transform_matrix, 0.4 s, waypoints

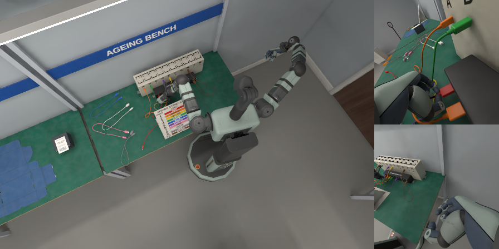R 446 -429 1153, -53 60 -60, 82 18 -54, 10, tips 14 23 91, 14 56 91, 5 37 62, -8 34 55. L 484 388 833, 33 1 -94, 38 -91 13, 0, tips 12 -31 90, 16 -44 92, 6 -38 53, -9 -36 47. Base. Camera -283 407 2523, 28 -10 -95, -26 -97 2
right matrix: 0.213 0.819 -0.533 0.446 0.781 0.185 0.597 -0.429 0.587 -0.543 -0.600 1.153; gripper: 0.010; thumb: 0.014 0.023 0.091; index: 0.014 0.056 0.091; middle: 0.005 0.037 0.062; ring: -0.008 0.034 0.055
left matrix: 0.861 0.383 0.334 0.484 0.404 -0.915 0.007 0.388 0.308 0.129 -0.943 0.833; gripper: 0.000; thumb: 0.012 -0.031 0.090; index: 0.016 -0.044 0.092; middle: 0.006 -0.038 0.053; ring: -0.009 -0.036 0.047
base: 0.000 0.000 0.000

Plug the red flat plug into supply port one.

right matrix: 0.212 0.820 -0.532 0.445 0.781 0.185 0.597 -0.430 0.587 -0.542 -0.601 1.154; thumb: 0.014 0.023 0.090; index: 0.014 0.055 0.091; middle: 0.005 0.037 0.063
left matrix: 0.862 0.382 0.335 0.481 0.403 -0.915 0.007 0.387 0.309 0.128 -0.942 0.834; thumb: 0.015 -0.041 0.085; index: 0.018 -0.033 0.086; ring: -0.009 -0.035 0.048
